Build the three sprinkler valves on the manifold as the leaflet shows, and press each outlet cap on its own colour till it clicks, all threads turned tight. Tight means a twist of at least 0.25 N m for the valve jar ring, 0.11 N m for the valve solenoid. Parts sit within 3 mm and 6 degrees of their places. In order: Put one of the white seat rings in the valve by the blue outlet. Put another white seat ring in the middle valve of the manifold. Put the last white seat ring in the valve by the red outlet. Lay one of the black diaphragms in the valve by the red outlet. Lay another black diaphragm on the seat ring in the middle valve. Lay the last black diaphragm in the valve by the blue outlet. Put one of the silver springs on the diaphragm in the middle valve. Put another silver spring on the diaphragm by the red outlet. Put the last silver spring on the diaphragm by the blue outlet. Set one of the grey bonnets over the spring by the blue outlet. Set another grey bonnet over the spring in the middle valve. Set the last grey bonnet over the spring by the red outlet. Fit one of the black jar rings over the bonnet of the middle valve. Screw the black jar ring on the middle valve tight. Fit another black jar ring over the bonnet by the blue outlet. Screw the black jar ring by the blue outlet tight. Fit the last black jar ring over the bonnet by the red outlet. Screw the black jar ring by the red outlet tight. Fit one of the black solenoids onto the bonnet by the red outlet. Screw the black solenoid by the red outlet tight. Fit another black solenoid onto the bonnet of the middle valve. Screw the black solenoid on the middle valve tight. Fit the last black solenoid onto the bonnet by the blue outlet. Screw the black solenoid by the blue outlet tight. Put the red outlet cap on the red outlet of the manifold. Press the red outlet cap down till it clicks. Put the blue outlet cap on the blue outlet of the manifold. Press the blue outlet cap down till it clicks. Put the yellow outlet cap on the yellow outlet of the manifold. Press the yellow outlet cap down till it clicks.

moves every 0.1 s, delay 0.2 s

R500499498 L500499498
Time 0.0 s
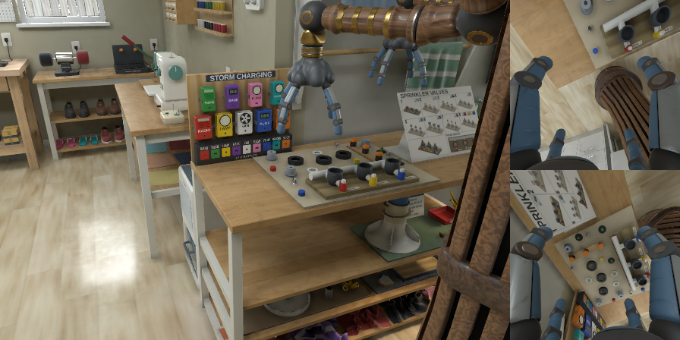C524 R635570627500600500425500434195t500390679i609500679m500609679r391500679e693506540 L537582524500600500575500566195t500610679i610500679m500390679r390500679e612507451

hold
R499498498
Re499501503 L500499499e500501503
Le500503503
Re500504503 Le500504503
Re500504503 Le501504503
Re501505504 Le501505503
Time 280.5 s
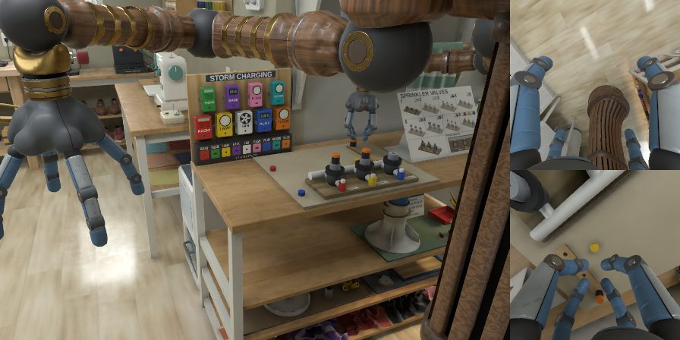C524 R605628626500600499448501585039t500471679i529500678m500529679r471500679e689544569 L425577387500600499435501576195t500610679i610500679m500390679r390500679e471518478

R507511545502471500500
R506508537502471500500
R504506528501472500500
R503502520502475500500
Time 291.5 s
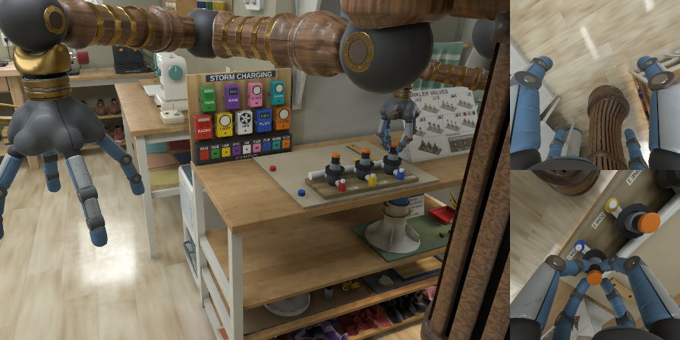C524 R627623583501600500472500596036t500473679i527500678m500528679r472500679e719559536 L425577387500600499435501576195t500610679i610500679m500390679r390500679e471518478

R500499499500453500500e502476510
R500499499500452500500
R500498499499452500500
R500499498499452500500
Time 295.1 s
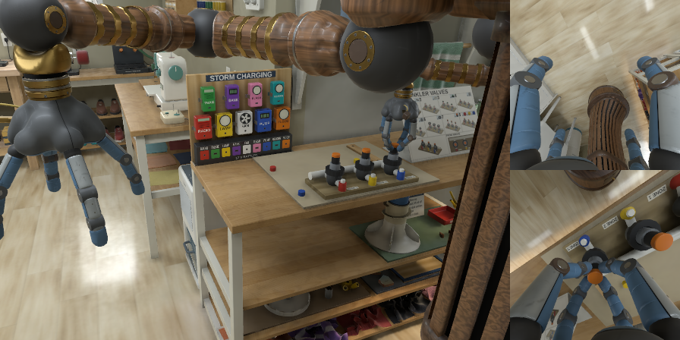C524 R627623584500600500443500582022t500479679i522500678m499520679r480500678e720557536 L425577387500600499435501576195t500610679i610500679m500390679r390500679e471518478

R498498498500550500500t500511494i488498493m502486493
R498498498500549500500e487527493
R498498498500550500500
R498498498500550500500e484528493
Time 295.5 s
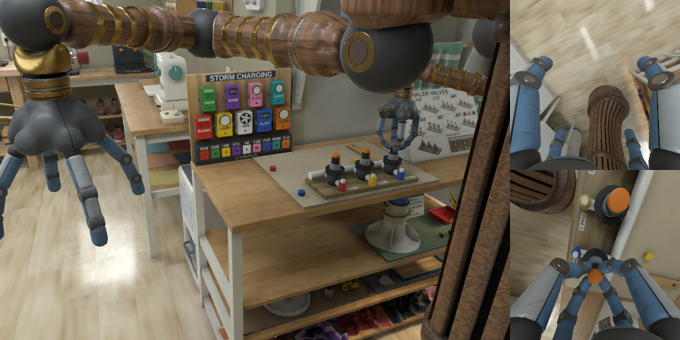C524 R627623584500600500526500597022t500479679i522500678m499520679r480500678e716569532 L425577387500600499435501576195t500610679i610500679m500390679r390500679e471518478

R498498498500551500500
R498498498501547500500e482526492
R498498499501527500500
R498498499500508500500
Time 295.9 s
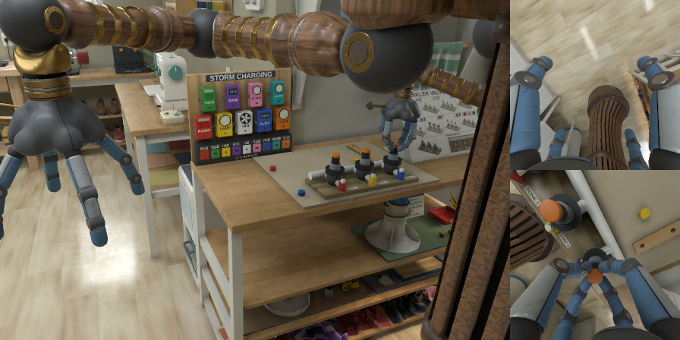C524 R627623583500600499586501551022t500479679i522500678m500521679r480501678e710582527 L425577387500600499435501576195t500610679i610500679m500390679r390500679e471518478

Ri487498494m501486493r514497492
hold
Rt500508496i491498496m500490495r510498495
R498498499501501500500t500502499i497500499m500497499r503500499e502495505
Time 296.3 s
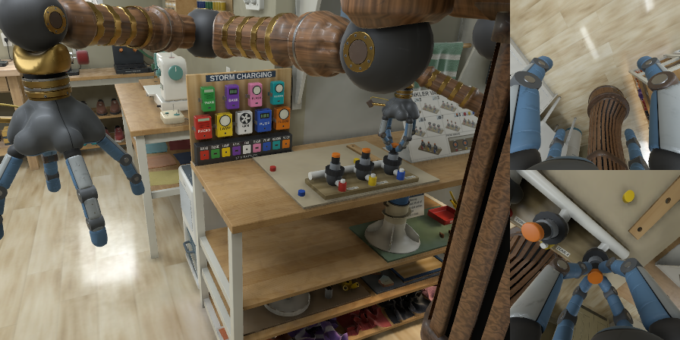C524 R627623583500600499596500527022t500479679i522500678m500521679r480500678e707586526 L425577387500600499435501576195t500610679i610500679m500390679r390500679e471518478

R498498499501499500500t500499500i501500500m500501500r499500500e507487508
R498498499500487500500t500499500i501500500m500501500r499500500e512477511
R499499499500475501500t500498499i502499499m501501499r499500499
R499499499500470501500t500497500i503499500m501501499r498500499
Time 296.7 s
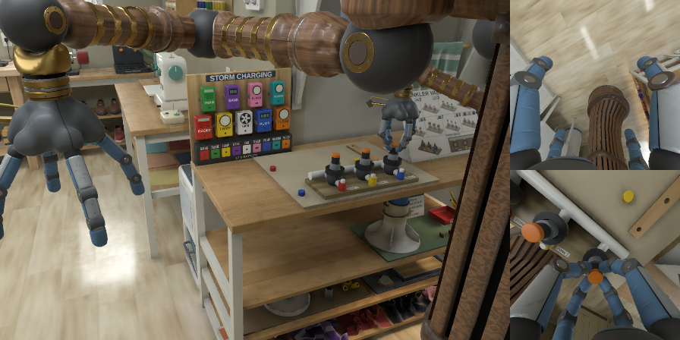C524 R627623583500600500595500530025t500478679i524501679m499523679r478501679e709583527 L425577387500600499435501576195t500610679i610500679m500390679r390500679e471518478

R500499499500467500500t500496500i504500500m501503499r497500499e509480511
R500498499500460500500i502500500r497500499
R500498499500453500500i500500499e510472512
R500499499500450501500t500499500i500500501m500502500r498500500
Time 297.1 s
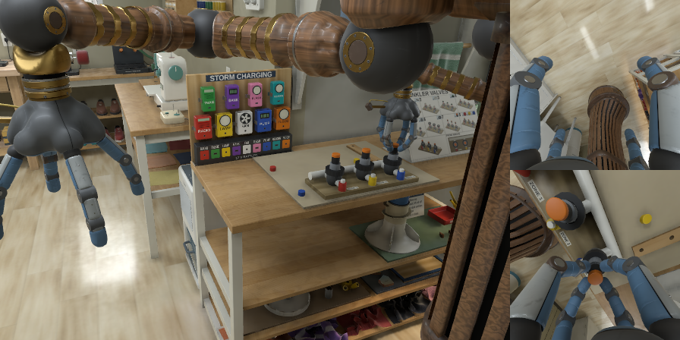C524 R627623583501600500570500571032t500474679i527500678m500525679r476500678e714574531 L425577387500600499435501576195t500610679i610500679m500390679r390500679e471518478

R500499498499450501500i501500501r498500501
R500499498500451500500e506473512
R500499499500451500500
R501498499500452500500
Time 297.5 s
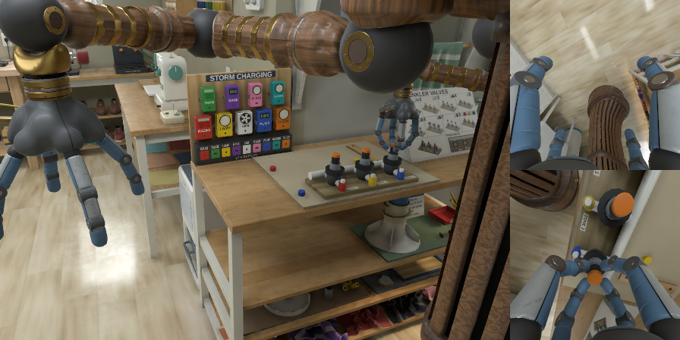C524 R627623583500600500501500600035t500473679i527500679m500527679r473500678e718562535 L425577387500600499435501576195t500610679i610500679m500390679r390500679e471518478

R500498499500452500500
R500499498500452500500e502475510
R500499499500452500500
R500498499500452500500
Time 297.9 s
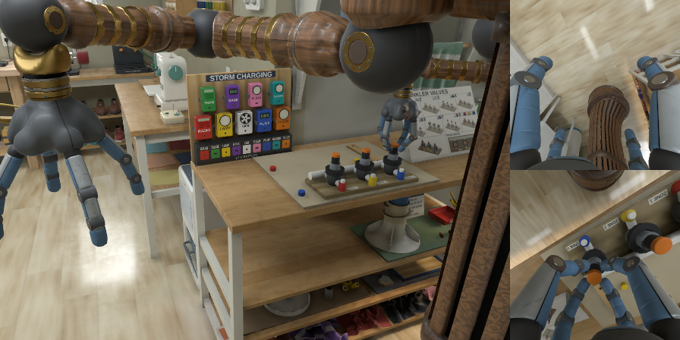C524 R627623583501600500432500574035t500473679i527500679m500528679r473500679e721551539 L425577387500600499435501576195t500610679i610500679m500390679r390500679e471518478

R500499499499452500500
R500499499500452500500
R500499498500452501500e500479507
R500498498500452501500
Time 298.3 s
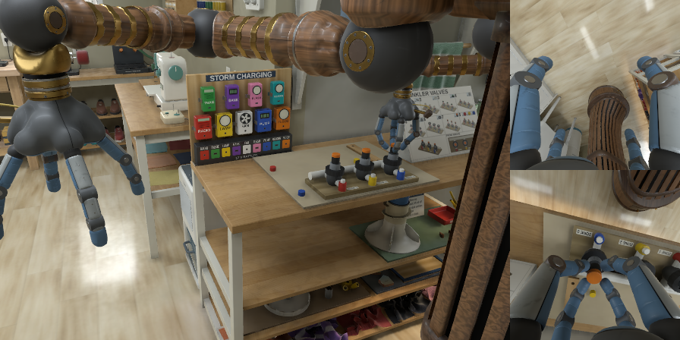C524 R627623584501600500400501508035t500473679i527500679m500528679r473500679e721540542 L425577387500600499435501576195t500610679i610500679m500390679r390500679e471518478

R500498499500452500500
R500499499500452500500
R500499499500453500500e496482508
R500499498500452500500
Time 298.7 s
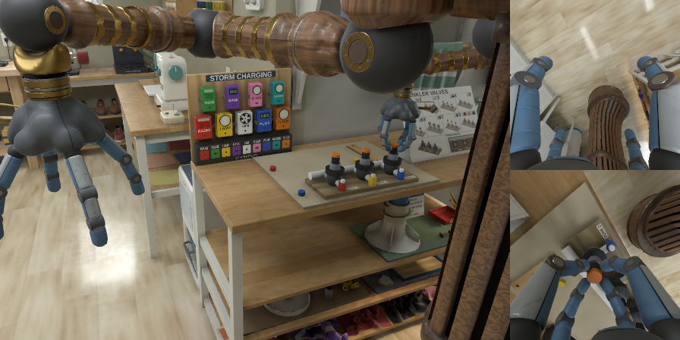C524 R627623583500600500422500438035t500473679i527500679m500528679r473500679e721531545 L425577387500600499435501576195t500610679i610500679m500390679r390500679e471518478

R500498499500452500500
R500498499500452500500t500501500i499500500m500499500r501500500e496482507
R501499498500453501500t500504500i495500500m500496500r504500500
R500499499500454501500
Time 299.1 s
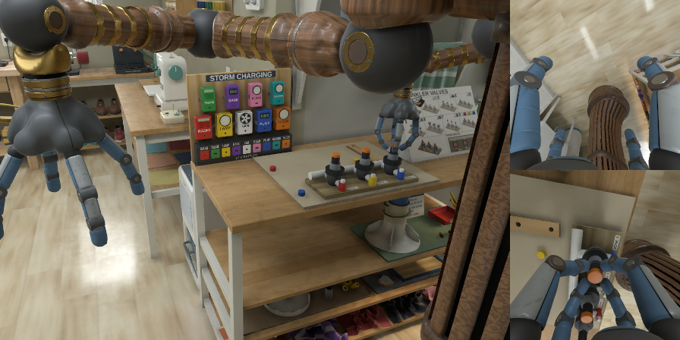C524 R627623583500600500484500401035t500473679i527500679m500528679r473500679e720523548 L425577387500600499435501576195t500610679i610500679m500390679r390500679e471518478

R500499499500461500500t500504500i495500500m500495500r505500500
R500499498501479500500t500504500i499500500m500495500r505500500
R500499498501502500500t500504500m500495500r505500500
R500499499500527500500t500499500m500500499r505500500e500508500
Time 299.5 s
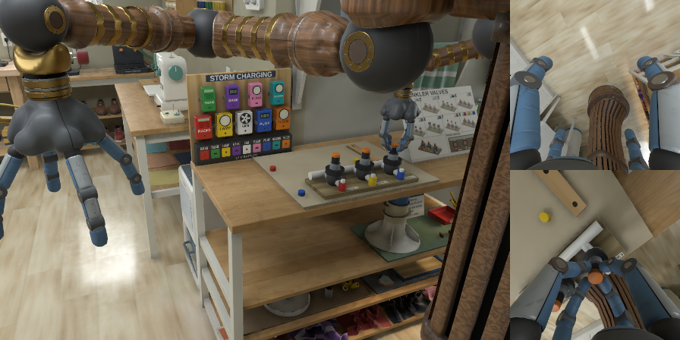C524 R627623583500600500545500411027t500477679i524501679m500523679r477500679e719517550 L425577387500600499435501576195t500610679i610500679m500390679r390500679e471518478

R500499499500543500500t500503498i494500497m500496498r504499498
R500499499500548500500t500507496i488500494m499490495r508499495
R500499499500548500500t500511495i483501492m499485493r513499492e502516497
R500499498500548500500t500511495m500486493r514499492
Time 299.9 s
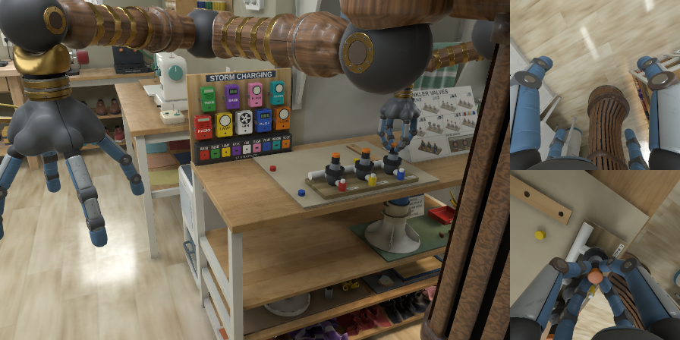C524 R627623583500600500502500400025t500477679i524500679m500522679r480501679e720520549 L425577387500600499435501576195t500610679i610500679m500390679r390500679e471518478

R500499498500548500500
R500498498500548500500
R500498498500548500500r514498492e500516497
R500498498500548499500
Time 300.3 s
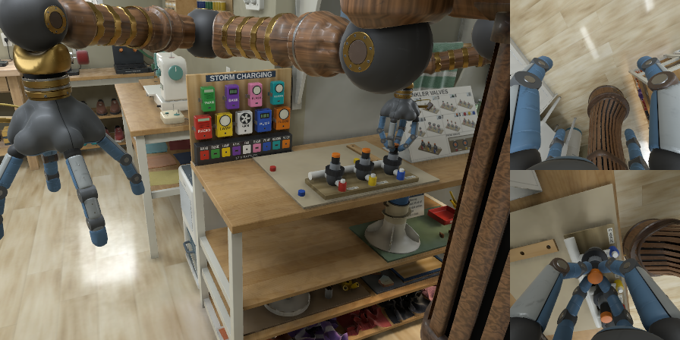C524 R627623584500600500433500425022t500478679i522500679m500520678r480501679e721528546 L425577387500600499435501576195t500610679i610500679m500390679r390500679e471518478

R499498498500548499500
R499498497500548500500
R500498497500547500500
R499498497500547500500e498519496
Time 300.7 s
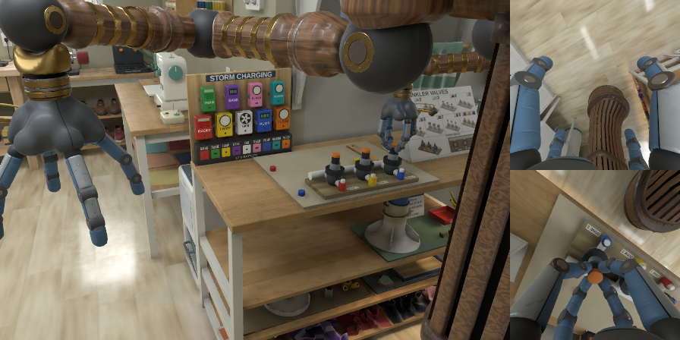C524 R627623584501600500400501491022t500478679i522500679m499520678r480500679e722536544 L425577387500600499435501576195t500610679i610500679m500390679r390500679e471518478

R499498497500548500500
R499498497500548500500
R499498498500548500500
R499498497500548500500e495522495
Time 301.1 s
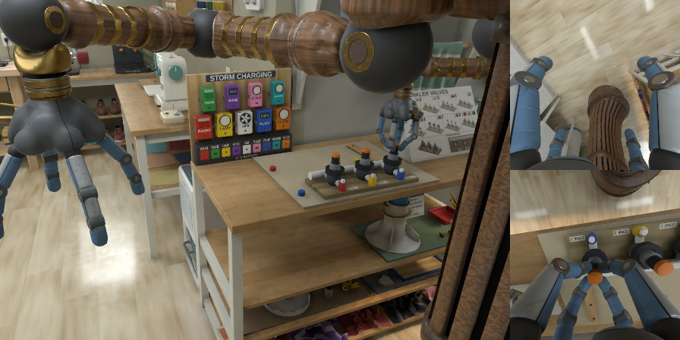C524 R627623584500600500420500560022t500479679i522500679m499521678r479500679e722545541 L425577387500600499435501576195t500610679i610500679m500390679r390500679e471518478

R499498497500549500500
R498498498500549500500
R498498498500550500500t500510494i486499493m503487493e491525494
R498498498501550500500
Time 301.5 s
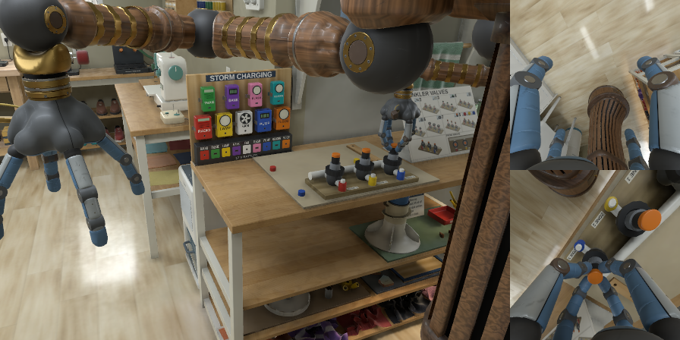C524 R627623584500600499483501599022t500479679i522501679m499521678r479500679e720556537 L425577387500600499435501576195t500610679i610500679m500390679r390500679e471518478

R498498498501550500500
R498498498500550500500e488527493
R498498498500549500500
R498498498500549500500
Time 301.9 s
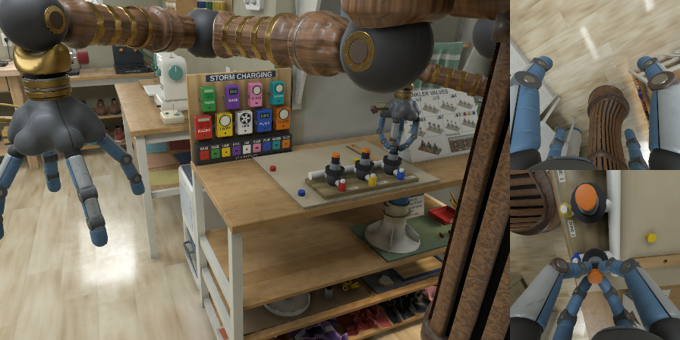C524 R627624583500600500557500582022t500479678i522500679m500521678r480501678e717568532 L425577387500600499435501576195t500610679i610500679m500390679r390500679e471518478

R498498499500543500500t500506497i491500496m501492496r509498496e487522495
R498498499500524500500t500501499i498500499m500498499r502500499e495505502
R498498499500503500500t500499500i501500500m500501500r499500500e505486508
R499498499500485500500t500498500i502500500m500501500r499500500e510476512
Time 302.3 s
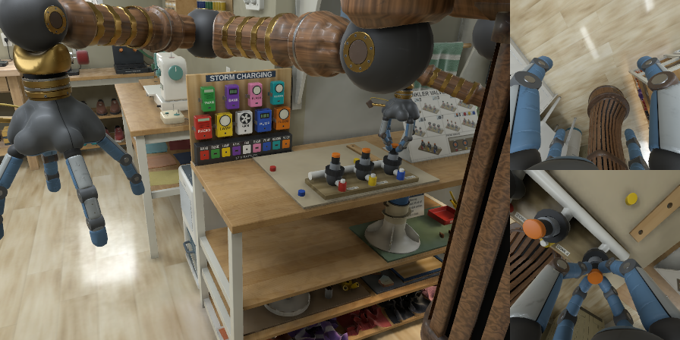C524 R627624583500600499596501529023t500479678i522500679m500521678r479501679e712579528 L425577387500600499435501576195t500610679i610500679m500390679r390500679e471518478

R499498499501474500500t500498500i502499500m500501500r498499500
R499499498501470500500t500497500i503499500m501501499r498500499
R500499498500466500500t500497500i504500500m501503499r497500499e506479510
R500499499499458500500
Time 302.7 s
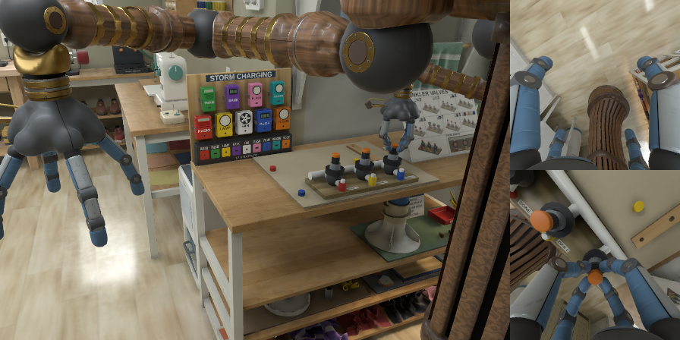C524 R627623583500600500586500551028t500476678i524500679m499524679r476501679e715572531 L425577387500600499435501576195t500610679i610500679m500390679r390500679e471518478

R500498499500452501500m501502499e507472512
R500499499500450501500t500499500i501500500m500501500r498500500
R501498499500450500500
R500498499500451500500m500501501e503475511
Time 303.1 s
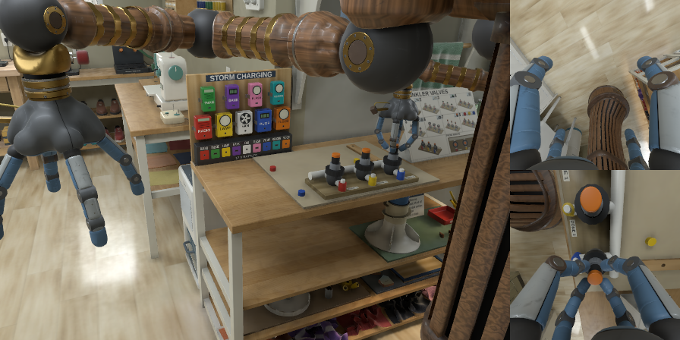C524 R626624583500600500544500590033t500474678i527500679m500527678r474501678e718561535 L425577387500600499435501576195t500610679i610500679m500390679r390500679e471518478

R500499499500451500500r499499501
R500499498500452500500
R500499499500452500500t500499500e502477509
R500499499500452500500
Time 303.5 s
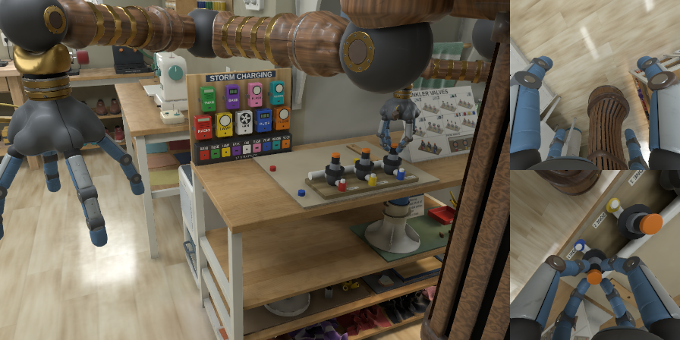C524 R627624583501600500461500592035t500473678i528500679m500528679r472500679e721550539 L425577387500600499435501576195t500610679i610500679m500390679r390500679e471518478

R500498499499452500500
R500498498499452500500
R500499498500452500500e499480508
R500499499500452501500
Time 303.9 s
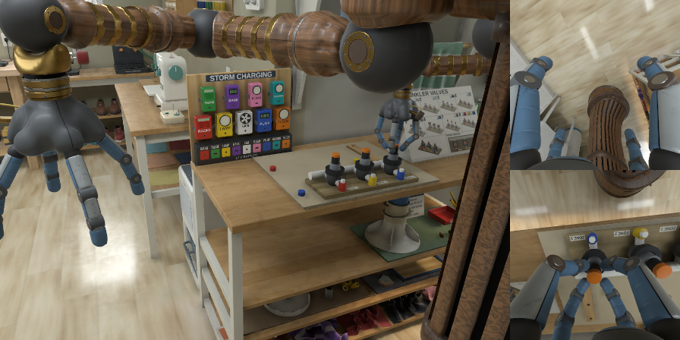C524 R627623584501600500409501541036t500472678i528500679m500528679r472500679e721540543 L425577387500600499435501576195t500610679i610500679m500390679r390500679e471518478

R500499499500452501500e497479508
R500499499500452500500
R500498498500452500500
R500498498500452500500
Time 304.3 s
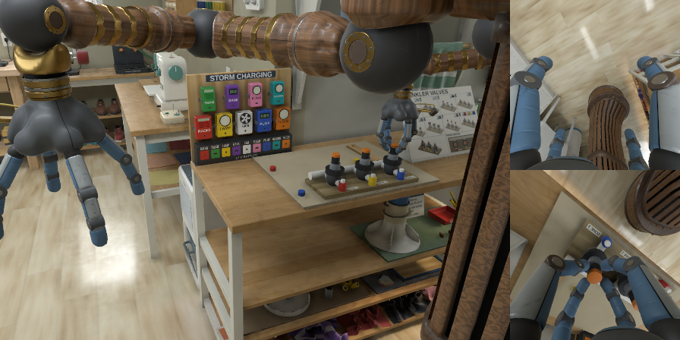C524 R627624583500600500403500477036t500472678i528500679m500528679r472500679e721531545 L425577387500600499435501576195t500610679i610500679m500390679r390500679e471518478

R500498499500452500500
R500499499500453500500e496483507
R500499499500454501500
R500499499500454501500t500501501i497500500m500498500r503500500
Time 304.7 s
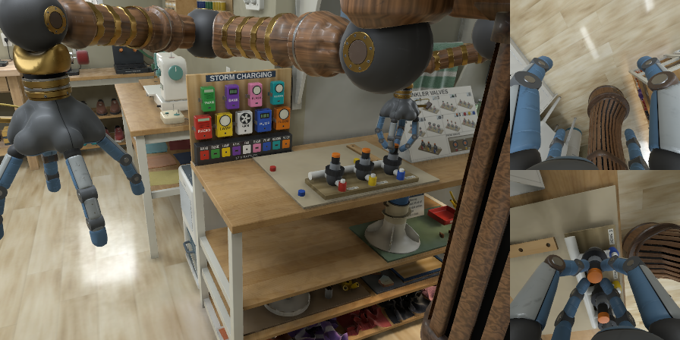C524 R627623583500600500453500412036t500472678i528500679m500528679r472500679e720523548 L425577387500600499435501576195t500610679i610500679m500390679r390500679e471518478

R500499498500454500500t500504501i494500500m500495500r506500500e496485506
R500499498501454500500t500505500m500495500
R500498499501463500500t500506500i494500500m500495500r506500500
R500499499500481500500t500506499i499500499m500494499r506500499
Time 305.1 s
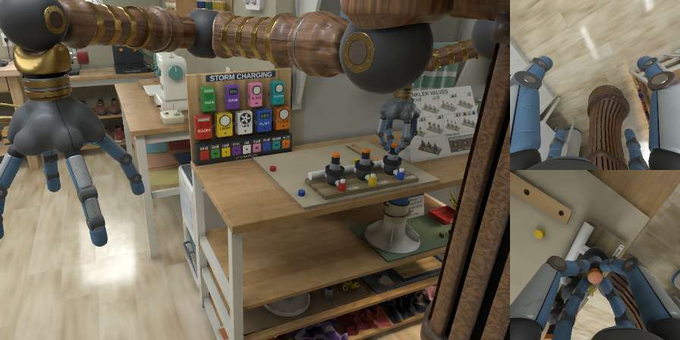C524 R627623583500600500522500402031t500474679i525500679m500525679r476500680e719516550 L425576387500600499435501576195t500610679i610500679m500390679r390500679e471518478

Rt500505500i499499499m500494500r506500500
Rt500503498i492499496m500495497r506500497
Rt500506496i486499494m500490494r510500494
Rt500507495i485499493m500489493r511500493
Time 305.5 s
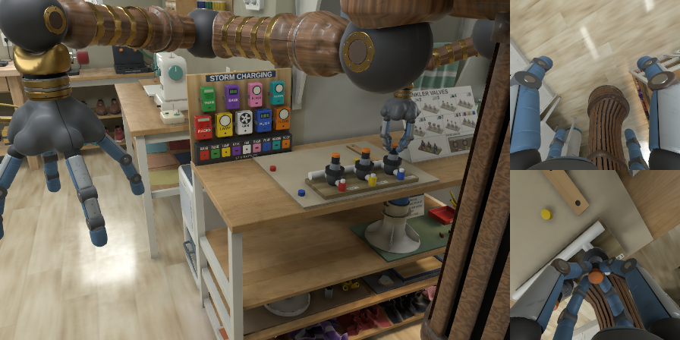C524 R627623583500600500546500411024t500479680i524501680m500522680r480500680e718513551 L425577387500600499435501576195t500610679i610500679m500390679r390500679e471518478

Ri487500494
R500498498500509500500i487500494
R500498498500528500500r511501494e500506500
R500498499500542500500
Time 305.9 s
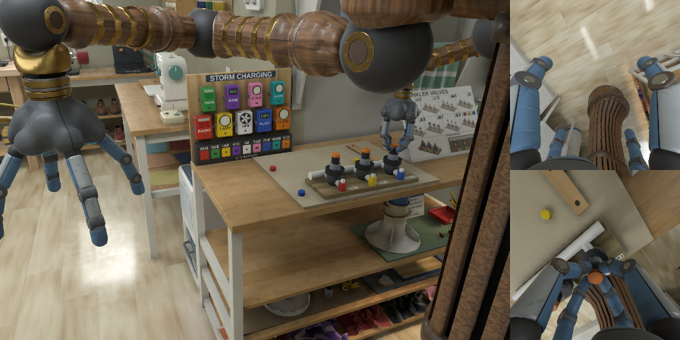C524 R627624583500600500544500410023t500479678i522500679m500521679r480500679e718514551 L425577387500600499435501576195t500610679i610500679m500390679r390500679e471518478

R500498499500547500500t500509496i485500493m501488494r513501493
R500498498500548500500t500510494i483500491m501485492r516501491
R500498498500548500500t500511495i482500491m501484492r516500491
R500498498500548500500t500511494e500515498
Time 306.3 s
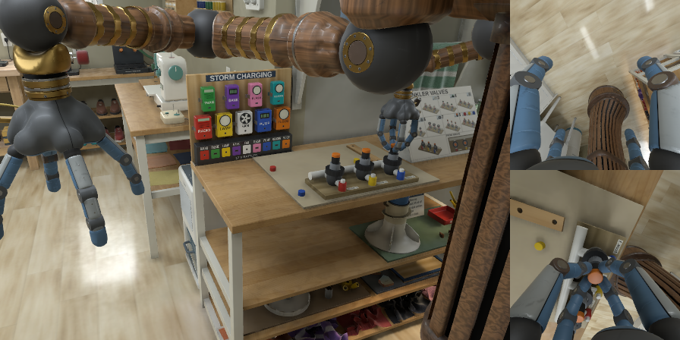C524 R627624584500600500482500402023t500479679i522500679m500521678r480500679e719518549 L425577387500600499435501576195t500610679i610500679m500390679r390500679e471518478

R500498498501548500500i482501491m501485492
R499498498500548500500
R499498498500548500500
R499498498500548500500e500517497
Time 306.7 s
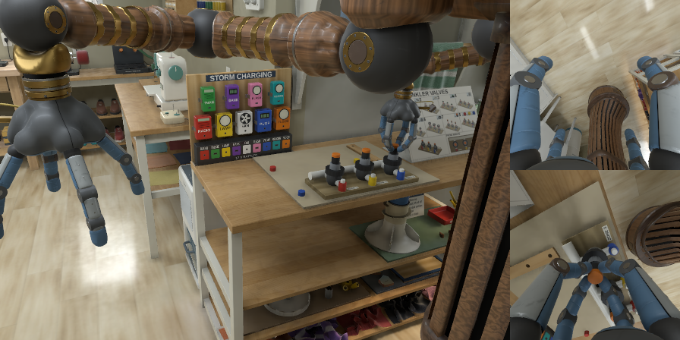C524 R627624584500600500420500440022t500479679i522500679m500521678r480499679e721526547 L425577387500600499435501576195t500610679i610500679m500390679r390500679e471518478

R499498497500548500500
R499498498500548500500
R499498498500548500500
R499498498500548500500e497519497
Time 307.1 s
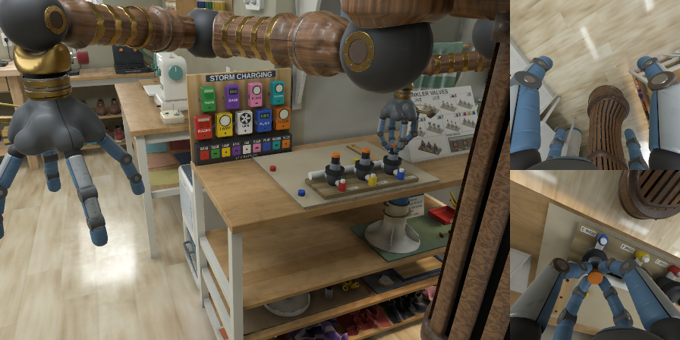C524 R627624584500600500400500501022t500479678i521500679m499521678r480499679e722534544 L425576387500600499435501576195t500610679i610500679m500390679r390500679e471518478

R499498498500548500500
R499498498500548500500
R498498498500548500500
R498498498500548500500e495521496
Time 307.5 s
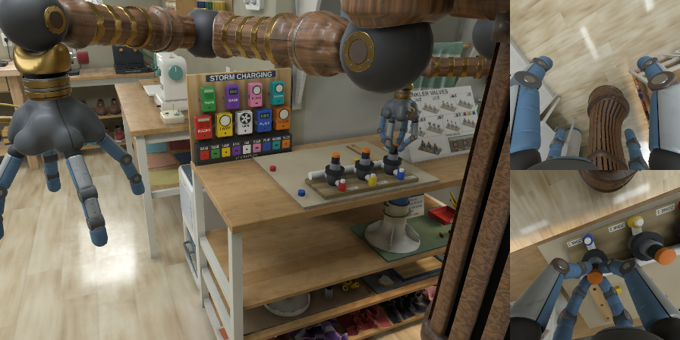C524 R627624584500600500434500575022t500479678i521501679m499521679r480499679e722543541 L425577387500600499435501576195t500610679i610500679m500390679r390500679e471518478

R499498498500548500500
R498498498500548500500
R498498498500548500500e493524494
R498498498501549500500
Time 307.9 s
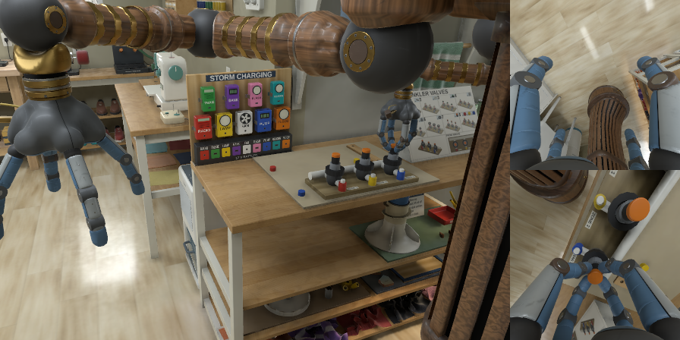C524 R627624584500600499493501600022t500479678i521501679m499521679r480499679e721553538 L425576387500600499435501576195t500610679i610500679m500390679r390500679e471518478

R498498498501550500500
R499498499500544500500i484505492r517496491e490523495
R499498499500524500500t500510495i484508492m495484491r517492491
R499498499500507500500i485510492m493484491r517489490
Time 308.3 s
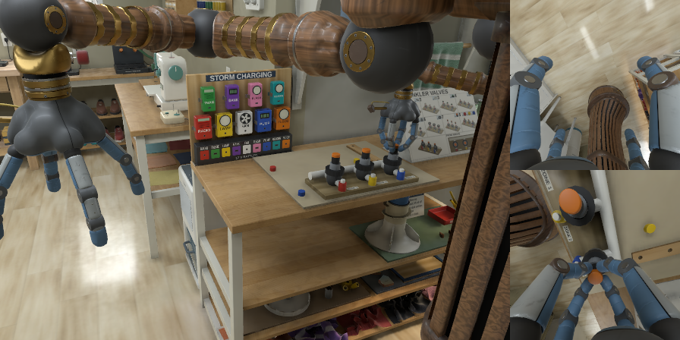C524 R627624583500600500570500572022t500480678i520496679m504521679r480506679e718565533 L425577387500600499435501576195t500610679i610500679m500390679r390500679e471518478

Ri486511492m492484491r517488490
Ri486512492m491484491r517487490
Rt500506497i491504496m496489495r512495495
R499497498t500502499i498502499m499497499r503498499e500493505
Rt500499500i501500500m500501500r499500500e502489506
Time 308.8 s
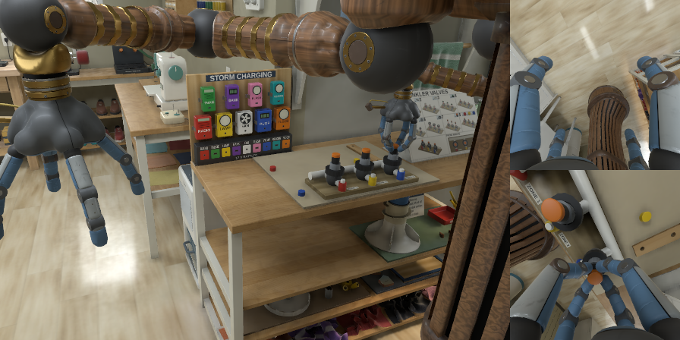C524 R627624583500600499578501562022t500480678i520496679m505521678r480506679e717568532 L425577387500600499435501576195t500610679i610500679m500390679r390500679e471518478

Rt500499500i501500500m500501500
Rt500498499i502500499m500501499r499499499
Rt500497499i502500499m500502499r498499499
Rt500494500i507501500m498505499r493497499
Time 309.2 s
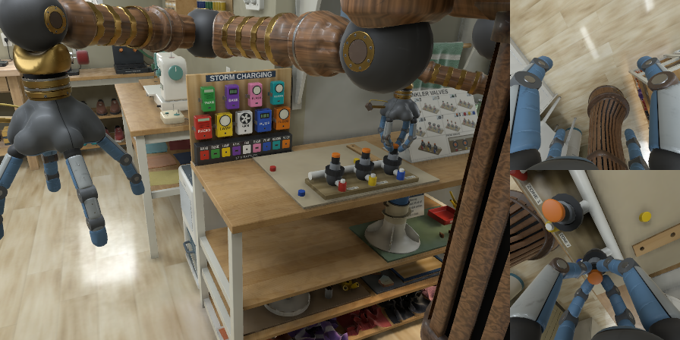C524 R627624583500600499578501562025t500478679i522496679m505523679r477507679e717565533 L425577387500600499435501576195t500610679i610500679m500390679r390500679e471518478

Rt500495501i506502501m496506500r493495500
Ri505503500m496504500r495495500
Ri502503500r499497500
Rt500499500
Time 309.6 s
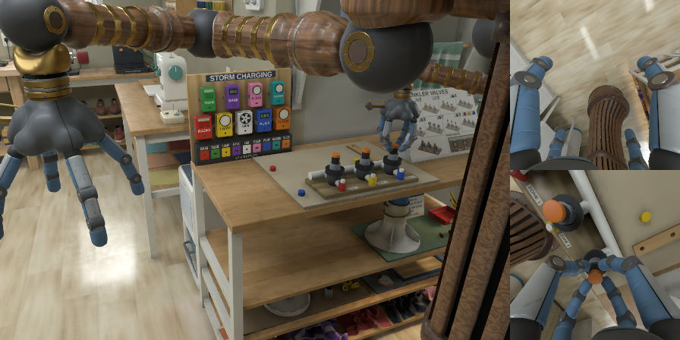C524 R627624583500600499578501562035t500473678i527497679m503527678r472504678e717565533 L425577387500600499435501576195t500610679i610500679m500390679r390500679e471518478

Rr501499500e501493505
R500497499m499500500e503486508
R501493499e503484508
R501488499e503481509
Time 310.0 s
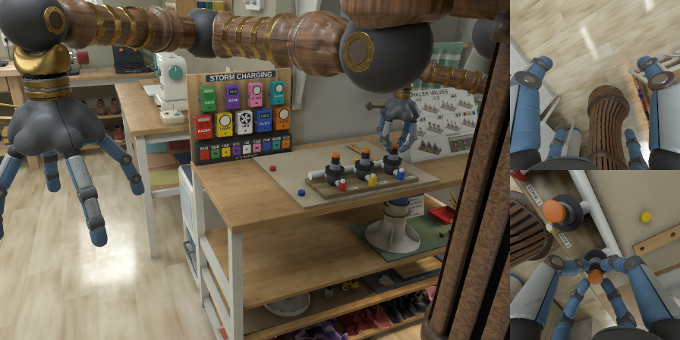C524 R626624583500600499578501562038t500472678i528499679m501529678r471501678e718564534 L425577387500600499435501576195t500610679i610500679m500390679r390500679e471518478

R500482499e503476511
R500480498e502480509
R500485498
R500491499
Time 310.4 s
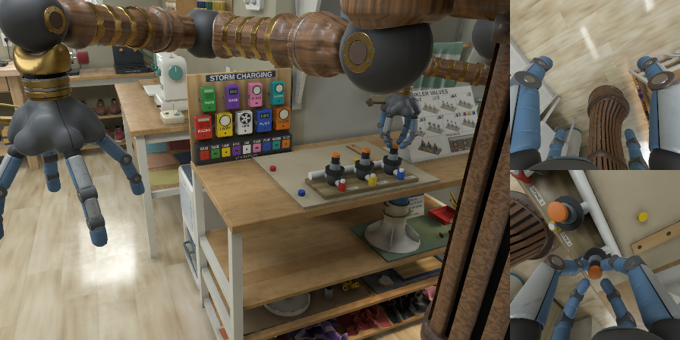C524 R627619583500600500578500562038t500472678i528500679m500529678r472500678e720555537 L425577387500600499435501576195t500610679i610500679m500390679r390500679e471518478

hold
hold
Rm500500501
R500499498t500493503i510500504m500506503r490500504
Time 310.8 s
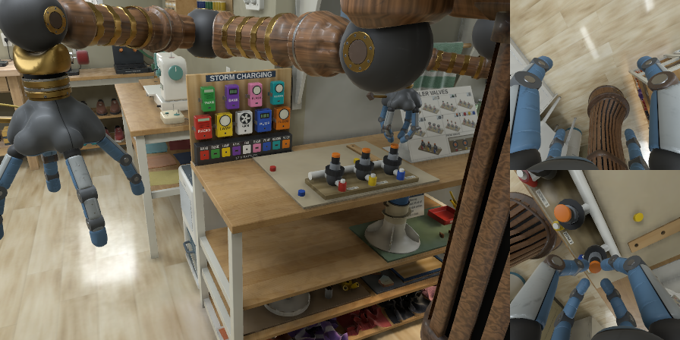C524 R627614583500600500578501562038t500472678i528500679m500529678r472500678e721552538 L425577387500600499435501576195t500610679i610500679m500390679r390500679e471518478

Rt500471508i532500508m500528507r465500508
Rt500444507i574500502m500557506r422500501
Rt500436500i594500484m500569498r403500482
Rt500450493i584500471m500554493r427500478
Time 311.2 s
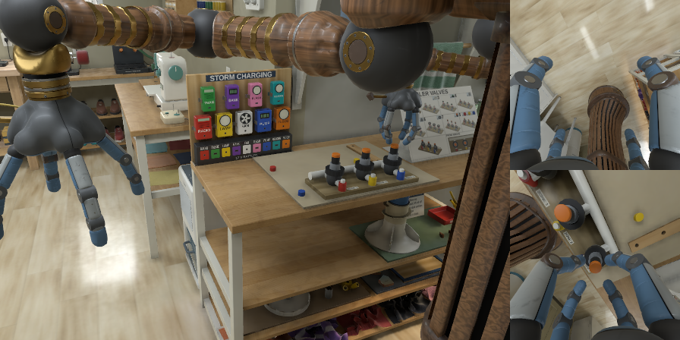C524 R627615583500600499578501562056t500462682i539500683m500537682r460500683e721552538 L425577387500600499435501576195t500610679i610500679m500390679r390500679e471518478

Rt500471492
Rt500487495r484500489
Ri508500494r487500490
hold
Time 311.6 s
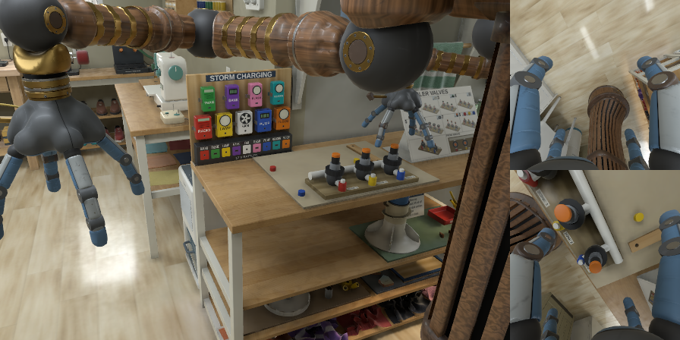C524 R627615583500600499578501562195t500392680i641500661m500607680r365500666e721552538 L425577387500600499435501576195t500610679i610500679m500390679r390500679e471518478

R499498499t500503500m500498500
R496496499m500498500
R492494500500499500500t500505501m500498500
R485495501500494499500t500508500m500493500
